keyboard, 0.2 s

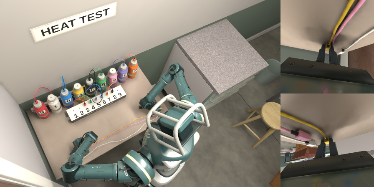R 370 1530 646, 65 74 16, -24 0 97, 13. L -216 1528 286, -57 72 -39, 55 -1 -83, 13. Base. Camera 1545, 13 89 44, 99 -15 0

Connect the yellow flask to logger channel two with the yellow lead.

R> x13 L> x13
